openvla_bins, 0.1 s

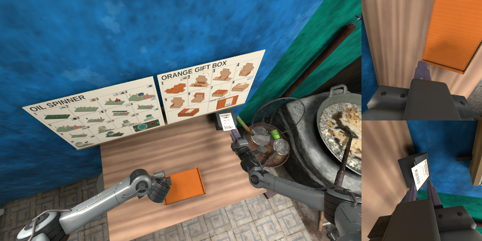R 305 74 928, -13 -64 75, -6 -75 -65, 27. L -92 291 802, -5 16 99, 24 96 -14, 0. Base. Head -12 66. Camera 1843, 0 -41 -91

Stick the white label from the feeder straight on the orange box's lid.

127 126 137 128 128 128 72 128 128 128 128 128 128 1 128 128 128 128 128
